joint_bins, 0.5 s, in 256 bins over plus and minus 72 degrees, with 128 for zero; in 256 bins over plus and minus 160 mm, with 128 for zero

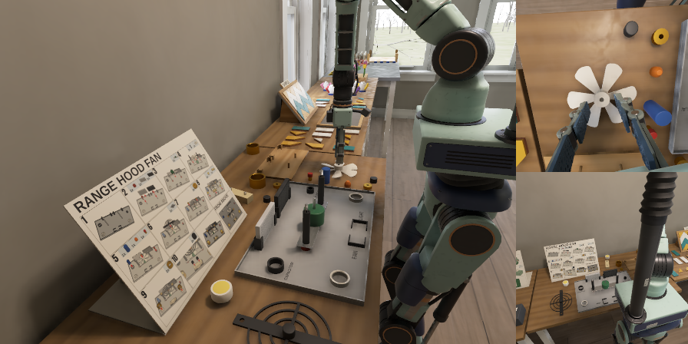R joints 20 44 -20 127 52 18 -98, 320 -228 65, 0 0 -100, -22 97 0, 48. Torso joints 441. Base. Camera 176 883 535, 35 -83 -44, -93 -37 -5

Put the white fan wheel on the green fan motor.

131 130 131 127 130 126 126 88 128 128 128 128
